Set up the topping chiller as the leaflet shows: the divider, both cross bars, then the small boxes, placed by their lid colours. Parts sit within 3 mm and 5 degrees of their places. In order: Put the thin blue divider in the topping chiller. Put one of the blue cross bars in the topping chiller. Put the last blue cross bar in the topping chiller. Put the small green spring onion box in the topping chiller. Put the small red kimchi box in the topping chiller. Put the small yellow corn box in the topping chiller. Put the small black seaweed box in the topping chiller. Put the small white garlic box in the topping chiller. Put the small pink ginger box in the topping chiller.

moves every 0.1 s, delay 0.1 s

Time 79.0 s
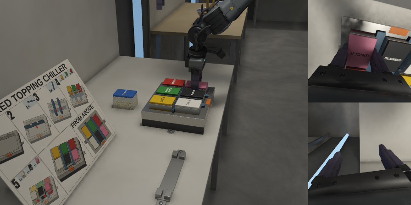C528 R508577664500600500486500401094e598536673 L541630526500600500470500405056e607516532

hold
hold
hold
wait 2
L501491500
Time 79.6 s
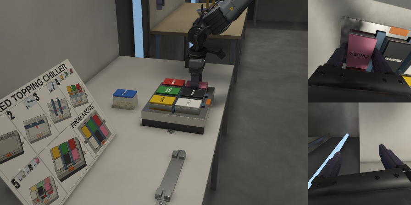C528 R508577664500600500486500401094e598536673 L541631526500600500470500405066e607516532

L501480500
L501470500
L499464500
L500463499
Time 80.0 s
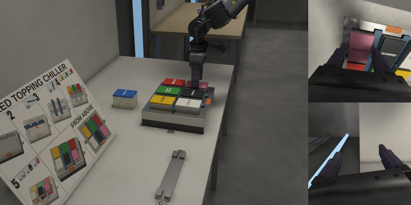C528 R508577665500600500486500401094e598536673 L541620526500600500470500404066e612511534

L500466500
L500473500
L500482500
L500491500
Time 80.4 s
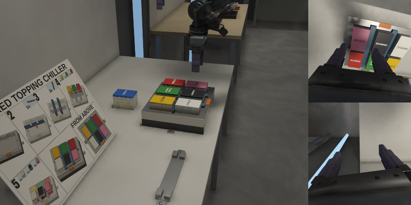C528 R508577664500600500486500401094e598536673 L541608526500600500470500405066e615508536

hold
hold
hold
L500500500
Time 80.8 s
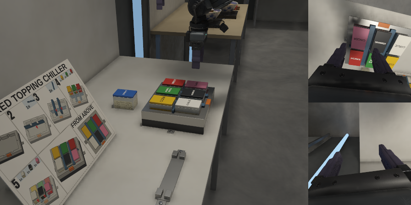C528 R508577664500600500486500401094e598536673 L541606526500600500470500404066e615508537

hold
hold
hold
hold
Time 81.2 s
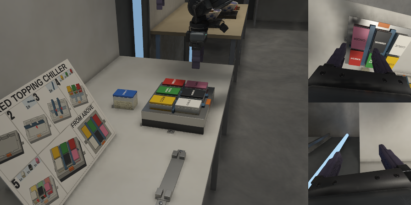C528 R508577664500600500486500401094e598536673 L541606526500600500470500405066e615508537

hold
hold
hold
hold
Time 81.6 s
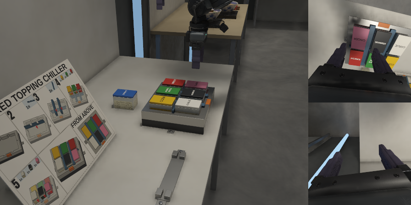C528 R508577664500600500486500401094e598536673 L541606526500600500470500405066e615508537

done
